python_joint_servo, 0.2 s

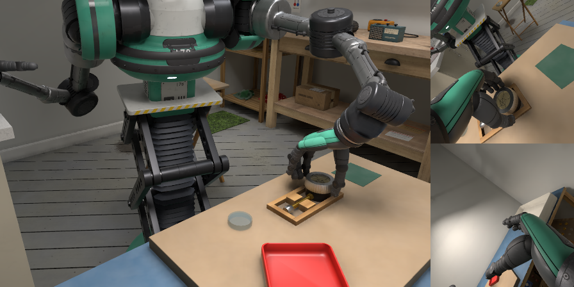R joints -30 2 65 143 -70 48 -143, 318 -386 1099, 70 71 10, 71 -70 4, 96, tips 15 -12 123, 21 106 124, 4 106 125, -13 107 122, -28 104 102. L joints 96 19 -104 48 123 -107 -141, 522 152 879, -2 -3 -100, 98 18 -2, 66, tips 15 -6 125, 21 -87 125, 4 -87 125, -12 -87 122, -27 -89 109. Torso joints 237. Base. Camera 1026 -291 1248, -84 36 -41, 39 92 1
right.servo_j([-0.524, 0.044, 1.133, 2.501, -1.223, 0.831, -2.489])
right.gripper.move(0.096)
right.move_thumb(0.015, -0.012, 0.123)
right.move_index(0.021, 0.106, 0.124)
right.move_middle(0.004, 0.106, 0.125)
right.move_ring(-0.013, 0.107, 0.122)
right.move_little(-0.028, 0.104, 0.102)
left.servo_j([1.669, 0.329, -1.814, 0.835, 2.151, -1.871, -2.453])
left.gripper.move(0.066)
left.move_thumb(0.015, -0.006, 0.125)
left.move_index(0.021, -0.087, 0.125)
left.move_middle(0.004, -0.087, 0.125)
left.move_ring(-0.012, -0.087, 0.122)
left.move_little(-0.027, -0.089, 0.109)
torso.move(0.237)
base.move(0.000, 0.000, 0.000)

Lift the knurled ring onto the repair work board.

left.servo_j([1.673, 0.303, -1.824, 0.826, 2.108, -1.897, -2.518])
left.move_index(0.021, -0.087, 0.126)
left.move_ring(-0.012, -0.088, 0.122)
left.move_little(-0.027, -0.089, 0.110)
